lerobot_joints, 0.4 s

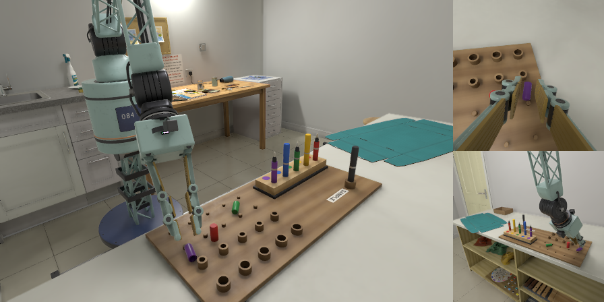R joints 12 57 105 10 -24 -4, 977 -227 76, 62 -20 -76, -31 -95 0, 28. Torso joints 227. Base. Camera 1399 -447 440, -72 58 -39, 64 76 -5
{"j1.pos": 12.2, "j2.pos": 57.4, "j3.pos": 105.5, "j4.pos": 9.6, "j5.pos": -23.9, "j6.pos": -4.0, "grip.pos": 16, "t1.pos": 227.5, "forward.pos": 0.0, "left.pos": 0.0, "turn_left.pos": 0.0}

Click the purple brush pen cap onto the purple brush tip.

{"j1.pos": 12.2, "j2.pos": 59.7, "j3.pos": 104.8, "j4.pos": 9.0, "j5.pos": -25.5, "j6.pos": -3.4, "grip.pos": 16, "t1.pos": 227.4, "forward.pos": 0.0, "left.pos": -0.1, "turn_left.pos": 0.0}
